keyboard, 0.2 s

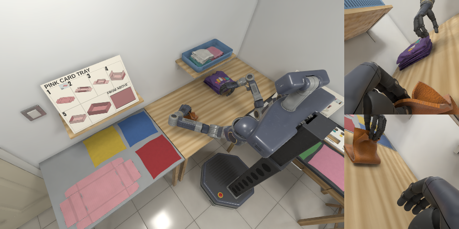R 479 1115 1019, -34 93 -11, -94 -34 -1, 46, tips 15 16 124, 21 77 125, 4 77 125, -13 78 122, -28 80 109. L 161 1121 826, 31 86 41, -48 52 -71, 1, tips 15 -37 125, 21 -53 126, 4 -52 127, -13 -47 122, -28 -49 110. Base. Camera 1225, 2 81 58, 100 -2 0

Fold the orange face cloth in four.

L> a8 f10 s11 i2 q1 l2 x1
